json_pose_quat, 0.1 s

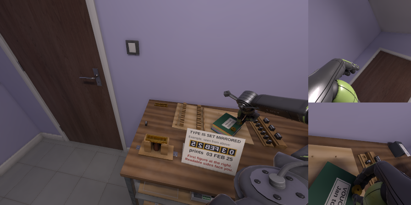R 250 -732 71, -1 1 -100, -5 -100 -1, 15, tips 14 32 124, 23 63 125, 6 61 124, -10 40 63, -21 39 57. L 340 377 493, 75 -65 12, -57 -73 -38, 96, tips 15 12 123, 21 -106 124, 4 -106 125, -13 -107 122, -28 -104 102. Base. Head -33 36. Camera 93 -49 574, 68 -44 -59, -54 -84 0
{"right": {"position": [0.250, -0.732, 0.071], "rotation": [0.003, -1.000, 0.026, 0.004], "gripper": 0.015, "thumb": [0.014, 0.032, 0.124], "index": [0.023, 0.063, 0.125], "middle": [0.006, 0.061, 0.124], "ring": [-0.010, 0.040, 0.063], "little": [-0.021, 0.039, 0.057]}, "left": {"position": [0.340, 0.377, 0.493], "rotation": [0.119, 0.562, -0.350, 0.740], "gripper": 0.096, "thumb": [0.015, 0.012, 0.123], "index": [0.021, -0.106, 0.124], "middle": [0.004, -0.106, 0.125], "ring": [-0.013, -0.107, 0.122], "little": [-0.028, -0.104, 0.102]}, "base": [0.000, 0.000, 0.000], "head": [-0.575, 0.628]}

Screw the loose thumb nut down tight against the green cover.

{"right": {"position": [0.251, -0.733, 0.073], "rotation": [0.001, -0.966, 0.259, 0.006], "gripper": 0.000, "thumb": [0.019, 0.062, 0.111], "index": [0.021, 0.047, 0.119], "middle": [0.005, 0.048, 0.118], "ring": [-0.010, 0.040, 0.060], "little": [-0.020, 0.040, 0.055]}, "left": {"position": [0.341, 0.377, 0.493], "rotation": [0.120, 0.562, -0.349, 0.740]}, "head": [-0.572, 0.627]}
